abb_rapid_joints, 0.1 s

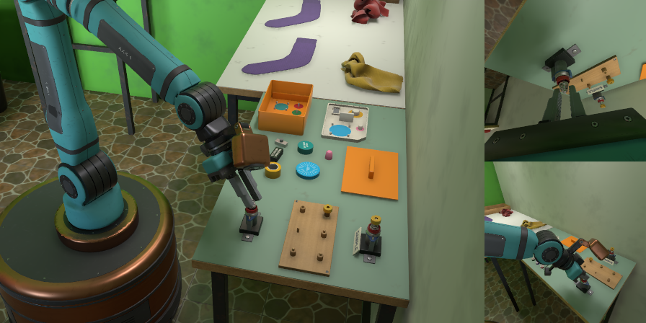R joints 28 -8 122 -3 28 4, 607 -297 83, 54 -31 -78, 50 86 0, 16. Camera 734 -1123 804, -14 79 -60, 98 18 0
MoveAbsJ [28.0,-8.3,121.7,-2.7,27.7,4.1], vmax, fine, tool0;
g_MoveTo 16.2;

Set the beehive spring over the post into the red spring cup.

MoveAbsJ [28.1,-8.0,122.3,-2.6,26.8,4.0], vmax, fine, tool0;
g_MoveTo 12.3;
